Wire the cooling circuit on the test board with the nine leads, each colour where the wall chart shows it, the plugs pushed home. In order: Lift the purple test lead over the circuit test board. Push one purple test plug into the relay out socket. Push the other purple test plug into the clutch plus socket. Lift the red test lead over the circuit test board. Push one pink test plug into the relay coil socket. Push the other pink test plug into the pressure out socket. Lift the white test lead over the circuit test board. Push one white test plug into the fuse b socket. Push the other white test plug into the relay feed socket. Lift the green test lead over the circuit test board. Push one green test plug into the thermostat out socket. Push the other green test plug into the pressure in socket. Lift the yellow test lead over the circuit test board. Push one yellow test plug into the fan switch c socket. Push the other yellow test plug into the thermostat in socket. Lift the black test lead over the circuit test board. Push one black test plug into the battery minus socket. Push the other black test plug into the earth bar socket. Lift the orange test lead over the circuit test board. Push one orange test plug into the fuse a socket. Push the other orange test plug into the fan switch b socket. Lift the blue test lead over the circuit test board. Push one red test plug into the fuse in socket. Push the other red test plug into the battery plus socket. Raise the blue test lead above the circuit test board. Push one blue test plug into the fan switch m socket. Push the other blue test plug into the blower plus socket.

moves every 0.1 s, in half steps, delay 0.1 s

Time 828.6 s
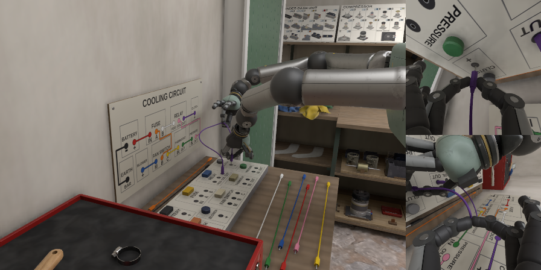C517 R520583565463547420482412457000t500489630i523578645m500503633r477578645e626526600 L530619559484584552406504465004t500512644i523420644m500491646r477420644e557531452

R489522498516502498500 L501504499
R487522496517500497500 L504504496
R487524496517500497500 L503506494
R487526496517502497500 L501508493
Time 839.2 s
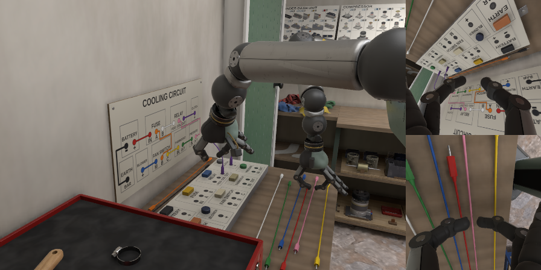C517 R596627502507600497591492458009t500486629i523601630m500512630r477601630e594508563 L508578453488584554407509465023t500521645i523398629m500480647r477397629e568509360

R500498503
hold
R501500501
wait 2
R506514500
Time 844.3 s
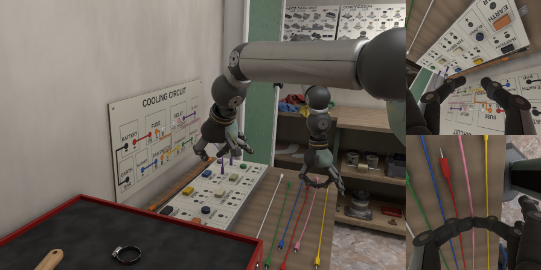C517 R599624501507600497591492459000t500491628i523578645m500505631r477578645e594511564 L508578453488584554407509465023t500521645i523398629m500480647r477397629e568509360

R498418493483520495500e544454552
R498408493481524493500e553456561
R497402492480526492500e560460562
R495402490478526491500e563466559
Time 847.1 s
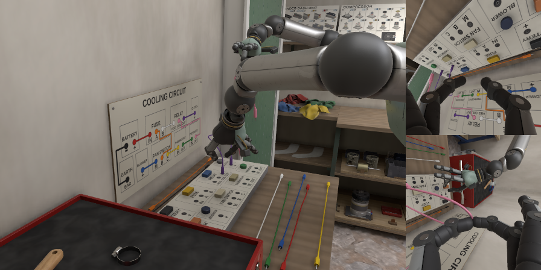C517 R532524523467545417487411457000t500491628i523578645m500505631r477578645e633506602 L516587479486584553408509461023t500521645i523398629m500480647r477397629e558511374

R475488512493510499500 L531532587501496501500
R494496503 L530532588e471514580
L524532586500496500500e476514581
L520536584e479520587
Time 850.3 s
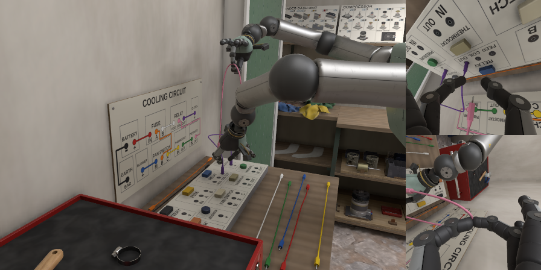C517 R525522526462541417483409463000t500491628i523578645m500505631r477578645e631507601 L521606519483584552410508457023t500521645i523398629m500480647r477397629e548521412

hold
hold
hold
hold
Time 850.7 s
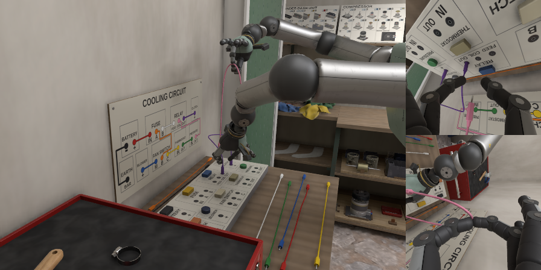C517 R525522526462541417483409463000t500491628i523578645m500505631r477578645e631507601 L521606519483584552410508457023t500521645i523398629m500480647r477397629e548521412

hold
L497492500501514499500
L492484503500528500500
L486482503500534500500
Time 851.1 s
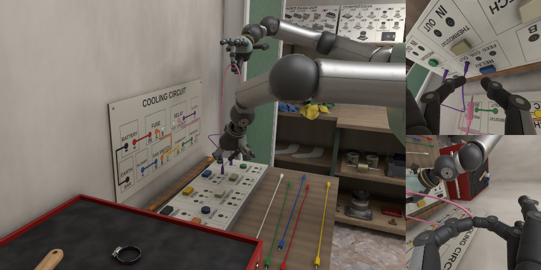C517 R525522526462541417483409463000t500491628i523578645m500505631r477578645e631507601 L521606519485584553408509461023t500521645i523398629m500480647r477397629e548520412

L487482505500536500500
L487480505501536501500
L487480505501536501500
L487480507500538500500
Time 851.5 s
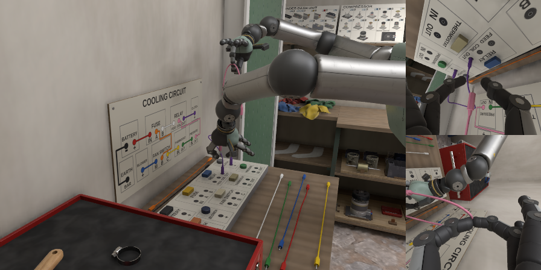C517 R525522526462541417483409463000t500491628i523578645m500505631r477578645e631507601 L518602520499583555401508486023t500521645i523398629m500480647r477397629e548518415

L489480509500536500500
L490480513500534500500
L493478519500532500500
L499480524500520500500
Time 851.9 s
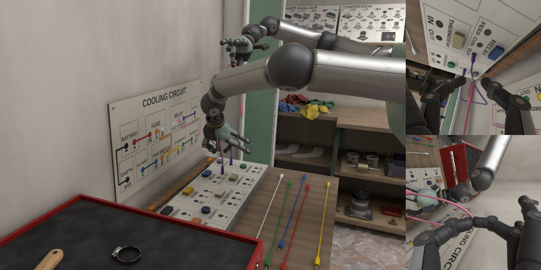C517 R525522526462541417483409463000t500491628i523578645m500505631r477578645e631507601 L515598523515583553401509514023t500521645i523398629m500480647r477397629e549515424

L506484525500508500500
L508490515
L503496503
hold
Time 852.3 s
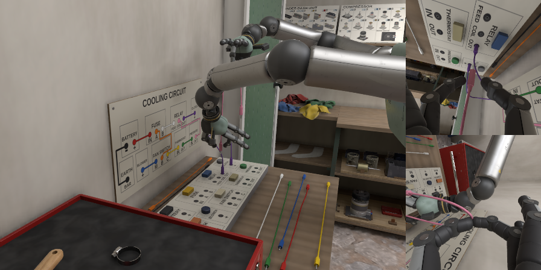C517 R525522526462541417483409463000t500491628i523578645m500505631r477578645e631507601 L516595528520584551403509524023t500521645i523398629m500480647r477397629e551514432

hold
L505496491500506500500t500498500m500502500
L508496488500514500500t500495500m500505500
Lt500495500m500505500
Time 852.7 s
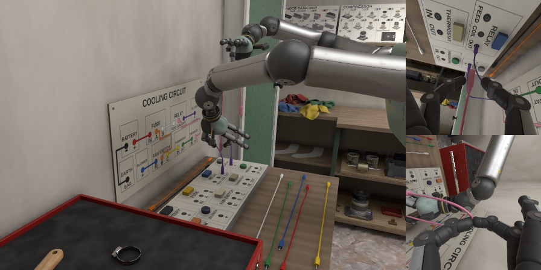C517 R525522526462541417483409463000t500491628i523578645m500505631r477578645e631507601 L516595527521584551404509525023t500521645i523398629m500481647r477397629e551514432

Lt500495500m500505500
Lt500495500m500505500
L501500496t500495500m500505500
Lt500495500m500505500
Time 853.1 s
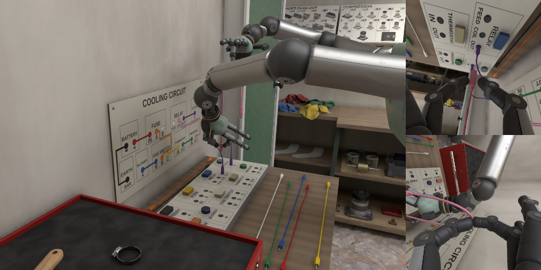C517 R525522526462541417483409463000t500491628i523578645m500505631r477578645e631507601 L516595527523583550405509529011t500516645i523398629m500487647r477397629e551513433

R503502497 L503502497t500499500m500501500
R500516497 L503514497501490501500t500491496i500502502m500515493r500502502
R500534497 L500528497501478501500t500482490i500506505m500529483r500506505
R497550497 L498540496503470500500t500475485m500537475
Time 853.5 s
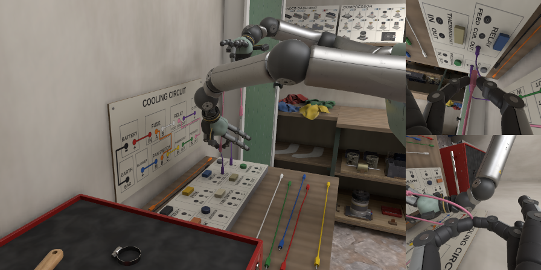C517 R525523526462541417483409463000t500491628i523578645m500505631r477578645e631508601 L516596527522583551404508527006t500513645i523398629m500489647r477398629e550514432

R497558497 L500548497503468500500t500476487i500506505m500535477r500506505
R499562499 L500556497503470500500i500506505m500536477r500506505e495538482
R500560500 L501558499503478500500i500507505r500507505
R500552500e494516500 L501552499500488500500i500507505r500507505
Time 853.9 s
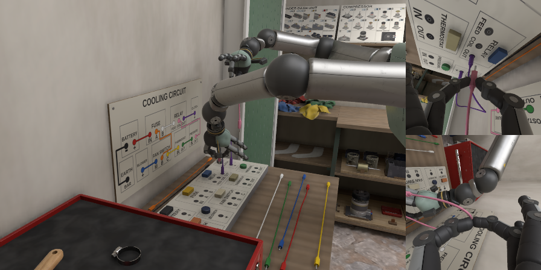C517 R524536526463541417483409463000t500491628i523578645m500505631r477578645e631513602 L515607527509583555400508505003t500511644i523405635m500490646r477405635e549522426

R501538499 L501538499500496500500i500507504r500507504
R503522497 L503520497i500506504r500507504
hold
Li500505502r500506503
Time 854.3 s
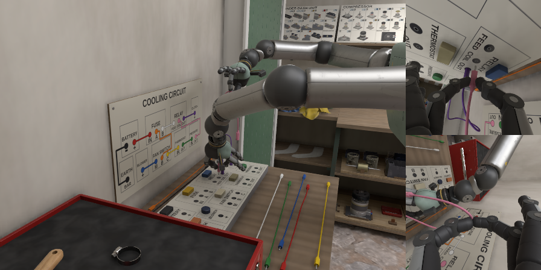C517 R524545527462541417483409463000t500491628i523578645m500505631r477578645e631516602 L516617527507583556400509499003t500511644i523413641m500490646r477414641e548527426

L501498499i500502501r500505503
L501498499i500502501r500505502
Li500503501
R503504497 L500502494
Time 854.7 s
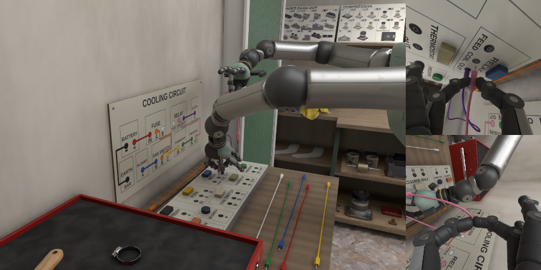C517 R524545527462541417483409463000t500491628i523578645m500505631r477578645e631516602 L516617527507583556400509499003t500511644i523417643m500490646r477420644e548527426

R503508497 L500508492499500499500
R503510497 L501510496i500502501m500536476r500501501
R501508496 L501506501
R503506497 L503506503
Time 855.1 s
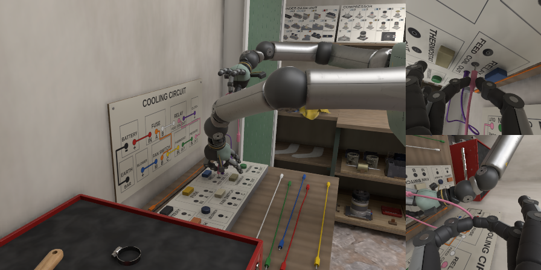C517 R524547527462541417483409463000t500491628i523578645m500505631r477578645e631517602 L515618526507583555400509499003t500511644i523421644m500490646r477421645e549528427

R503504497 L504506501
R503504497 L504506498
R501504496 L501504496
R500506497 L501508496
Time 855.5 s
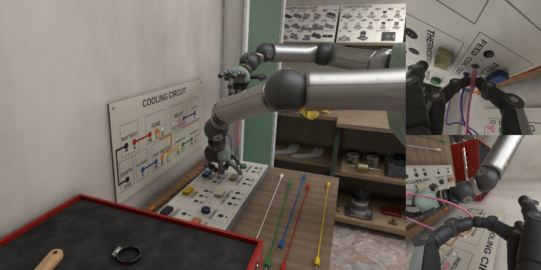C517 R524548526462541417483409463000t500491628i523578645m500505631r477578645e631518603 L515620527507583555400509499003t500511644i523422645m500490646r477422646e549529428

R501510499 L501512496
R501512499 L501516496
R501512499 L501518496
L503518494
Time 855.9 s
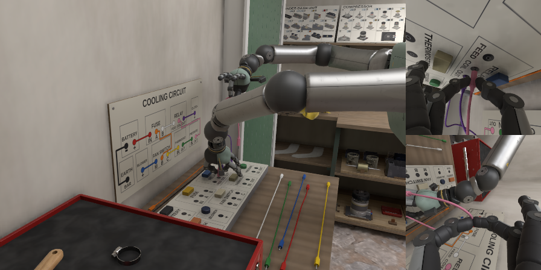C517 R524551527462541417483409463000t500491628i523578645m500505631r477578645e630519603 L515621527507583556400509499003t500511644i523422645m500490646r477422646e549530428

L503522494
L501524493
L503526494
L501520493
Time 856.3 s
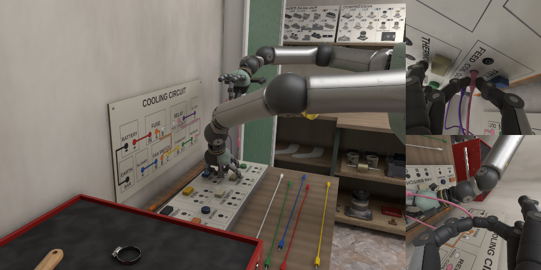C517 R524551526462541417483409463000t500491628i523578645m500505631r477578645e630519602 L515623527507582556400509500003t500511644i523422645m500490646r477422646e549532428

hold
L503512494
L503504497
L503498497
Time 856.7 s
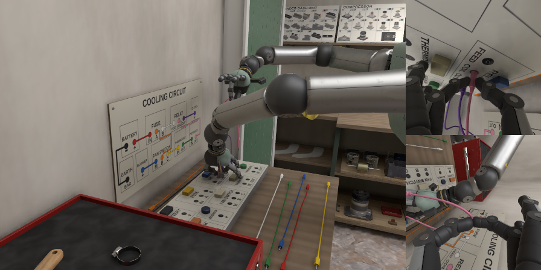C517 R524551527462541417483409463000t500491628i523578645m500505631r477578645e630519602 L515623527507582556400509500003t500511644i523422645m500490646r477422646e549532428

L503494497
L503496497
L503500497
hold
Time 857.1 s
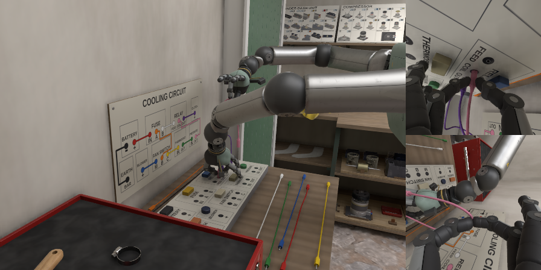C517 R524552527462541417483409463000t500491628i523578645m500505631r477578645e630519603 L515622527507583555400509499003t500511644i523422645m500490646r477422646e549531428

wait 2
L501500496t500488495m500520491
L501498496t500501500m500501500
Lm500499500
R503498497 L500498492
R511498502 L499490472t500500499m500500499
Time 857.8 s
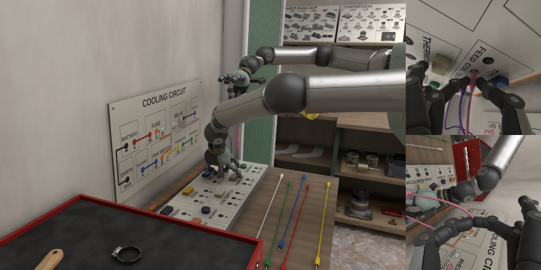C517 R524551527462541417483409463000t500491628i523578645m500505631r477578645e630519603 L515622527507583555400509499007t500513644i523422645m500488647r477422646e549531428

R521498506 L504480452500496500500t500501499m500500499
R526498508 L528468447501486501500t500505500i500496498m500496500r500495498
R521498506 L557464452500476500500t500508501i500486492m500493501r500486492
R513498504 L574466460499470499500i500486492r500486492e501482429
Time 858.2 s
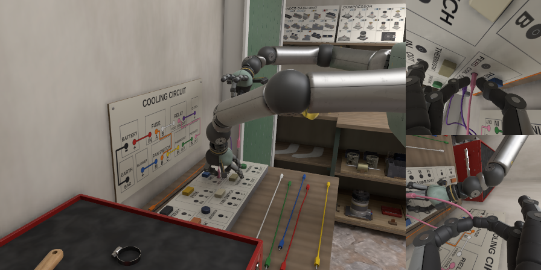C517 R527552528462541417483409463000t500491628i523578645m500505631r477578645e634519604 L517619519504583556401509494009t500514644i523421645m500487646r477421645e548528417

L578468469500468500500t500505501i500487491m500496500r500487492e503480445
L577468474500468500500i500488491r500488491
L573466478499470499500r500491493
L558468491499476499500m500499500r500496496
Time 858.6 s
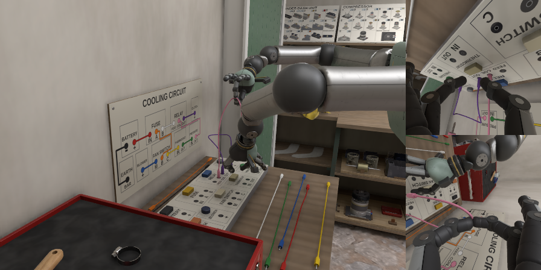C517 R529551529462541417483409463000t500491628i523578645m500505631r477578645e635519605 L534611511490583555405509471022t500520645i523405635m500481646r477404635e548524403

R503498497 L537462507500480500500t500501500i500496497r500496496
L513468521r500497497
L496476524499498499500
L495486514
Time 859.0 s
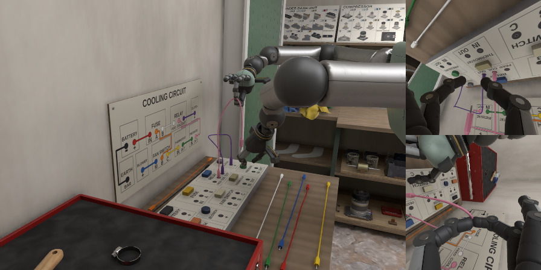C517 R529552529462541417483409463000t500491628i523578645m500505631r477578645e635519605 L542604512483583553410509457023t500521645i523398629m500480646r477399630e548521404

Lr500499499
L501498499
hold
hold
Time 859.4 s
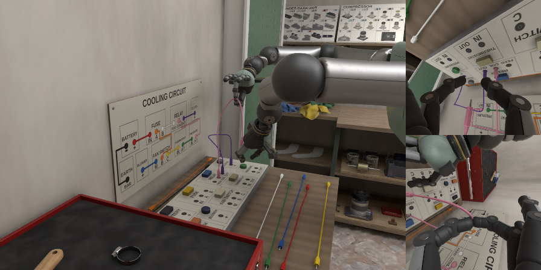C517 R529552529462541417483409463000t500491628i523578645m500505631r477578645e635519605 L541603514483584552410509457023t500522645i523397629m500480646r477398629e548520406

R501498499
hold
hold
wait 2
L500476506500496500500
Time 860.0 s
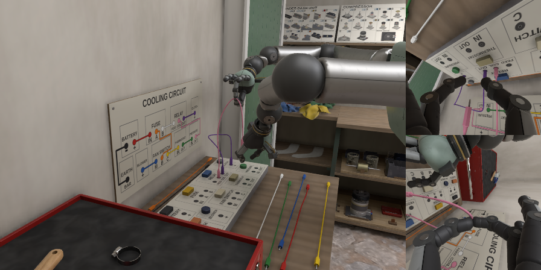C517 R529552529462541417483409463000t500491628i523578645m500505631r477578645e635519605 L541603514483584552410509457023t500522645i523397629m500480646r477398629e548520406

L498452517500492500500
L494442524500490500500e502466530
L491448527500492500500e504466534
L488464530500496500500
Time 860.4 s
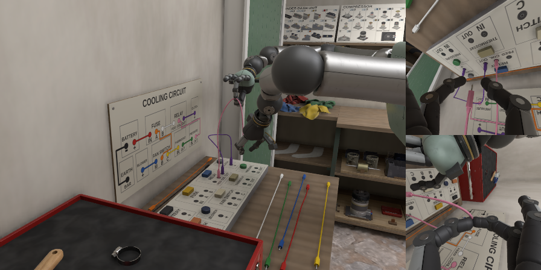C517 R529552529462541417483409463000t500491628i523578645m500505631r477578645e635519605 L540595518481583552412509453023t500522645i523397629m500480646r477398629e548515410

L487478526
L492490514
hold
hold
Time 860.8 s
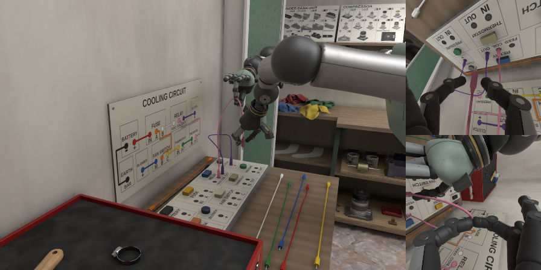C517 R529552529462541417483409463000t500491628i523578645m500505631r477578645e635520605 L537590524480584551413509451023t500522645i523397629m500480646r477398629e549512415

hold
hold
hold
L501498496t500497500m500503500
L501496496t500495500m500505500
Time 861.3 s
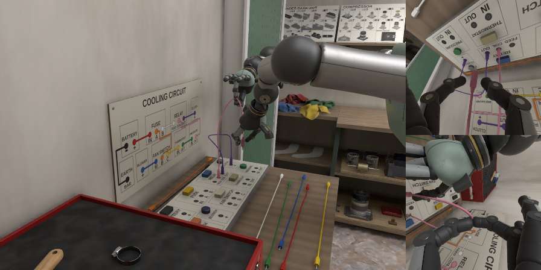C517 R529552529462541417483409463000t500491628i523578645m500505631r477578645e635520605 L537590524480584551413509451023t500522645i523397629m500480646r477398629e549512415

L501496496
Lt500495500m500505500
Lt500495500m500505500
L501500499t500495500m500505500
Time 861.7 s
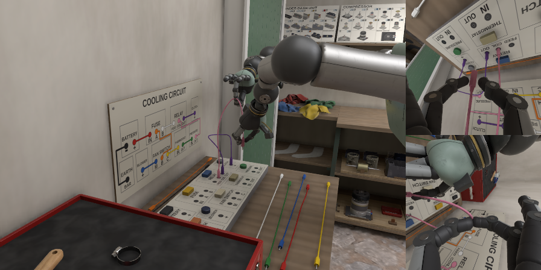C517 R529552529462541417483409463000t500491628i523578645m500505631r477578645e635520605 L537590523480584551413509451013t500516645i523397629m500486646r477398629e549512415

Lt500495500m500505500
R504500501 L504502501t500499500m500501500
R515514517 L515512517t500491496i500503502m500515493r500503503
R526530533 L526522533497502500500t500482491i500506505m500528484r500505504
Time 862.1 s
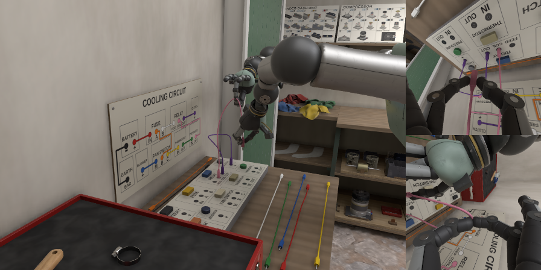C517 R529552530462541417483409463000t500491628i523578645m500505631r477578645e635520605 L537590524480583551413509451008t500514645i523398629m500488647r477398629e549512415

R535540550 L535530550497504500500t500476486i500506505m500536476r500506505
R540544560 L541534558497504500500i500506505m500534478r500506505
R543544560e540508513 L543538560497504500500t500476487i500506505m500535478r500506505e509520575
R541540555e537504510 L541538558497504500500i500507505m500535477r500507505e514518573
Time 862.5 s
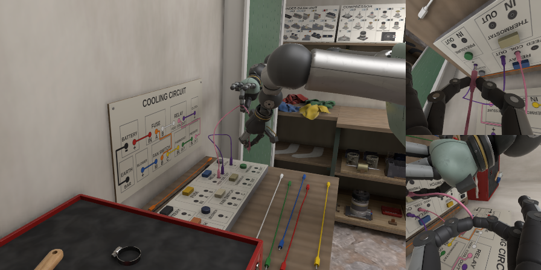C517 R537562541462541417483409463000t500491628i523578645m500505631r477578645e644523608 L545598535482585550412508453004t500511644i523405635m500490646r477404635e549516427

R540538554 L541540555499504499500i500507504r500507504
R538542553 L540540551499504499500i500507504r500507504
R531546543 L532544541i500507504r500507504
R522550529 L522548529500502500500i500507504r500507504
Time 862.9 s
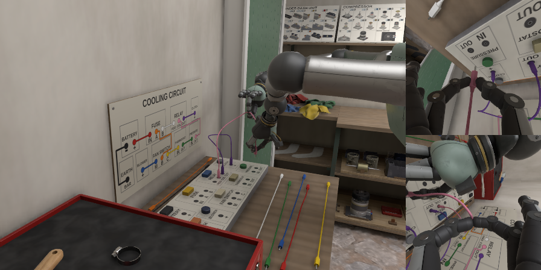C517 R545571554462541417483409463000t500491628i523578645m500505631r477578645e652525611 L553607548484586548411508456003t500511644i523413640m500490646r477413640e553521442

R510544512 L512544514i500507504r500507504
R503536500 L503534503r500507503
R503520494 L501520496
hold
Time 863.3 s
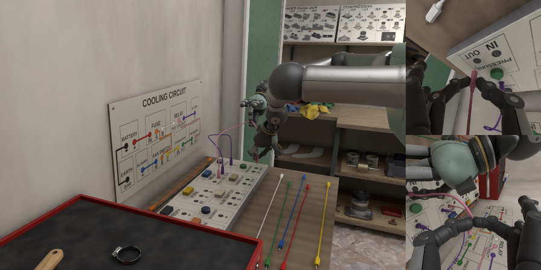C517 R547580557462541417483409463000t500491628i523578645m500505631r477578645e654528611 L555616551484586548410508456003t500511644i523420645m500490646r477421644e555527448

R503498497
hold
hold
R500504500503500500500 L498502496
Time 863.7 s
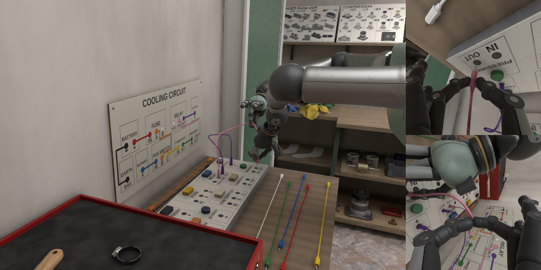C517 R547580557462541417483409463000t500491628i523578645m500505631r477578645e654528611 L555617551484586549410508456003t500511644i523421645m500490646r477423645e555528448

R497508503507500498500 L497508494499500501500
R497512506510500498500 L498510496
R496514507513500498500 L500506500
R496518510514500497500 L499504501
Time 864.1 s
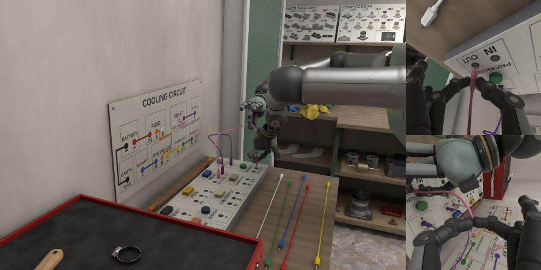C517 R546583558463546419482411458000t500491628i523578645m500505631r477578645e652527611 L555619551483586548410507456003t500511644i523421645m500490646r477423645e555529448

R496522510515502495500 L500504503
R493522510517502497500 L501506499
R493522510517500497500 L503506494
R495524511517500497500 L503508494
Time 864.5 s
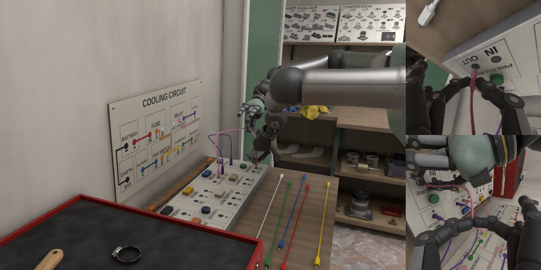C517 R545588561463556425479417448000t500491628i523578645m500505631r477578645e649525610 L554620551483586548410507456003t500511644i523421645m500490646r477423645e555530449

R493524510517500497500e476486494 L501512496
R493522510517502497500t500507496e477484492 L501514496e503504508
R493522510517502497500 L503518494
R496522510515500495500 L503518494
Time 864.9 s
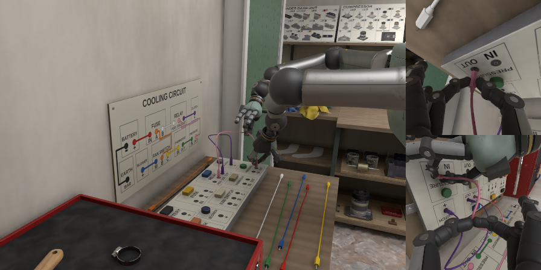C517 R543594564465565433477425439000t500491628i523578645m500505631r477578645e645523609 L554621551483586548410507456003t500511644i523421645m500490646r477423645e555530449

R496522510514500497500 L501520493
R495518509513500498500 L501524493
R495516509513502498500 L501524496
R495514506511502497500
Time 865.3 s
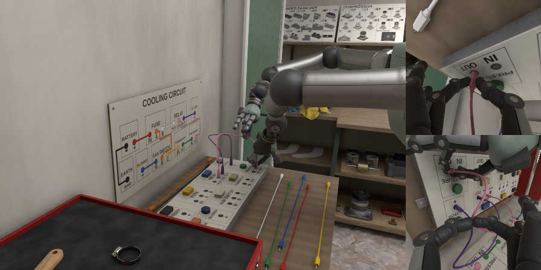C517 R542599567466572440475432432000t500491628i523578645m500505631r477578645e642521608 L555623551483586549410507456003t500511644i523421645m500490645r477423645e555531448

R496514504511500497500
R497512506510500498500 L501510496
R497510506507500498500 L501502496
R497510503507500498500 L501498499
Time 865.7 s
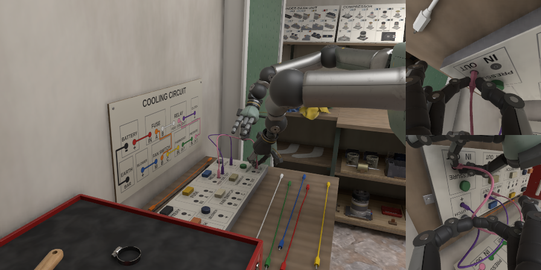C517 R541602569467577446473437427000t500491628i523578645m500505631r477578645e639521607 L555623551483586549410507456003t500511643i523421645m500490645r477423645e555531449

R499506501 L501494499
R501502499503500500500 L501496499
L501500499
hold
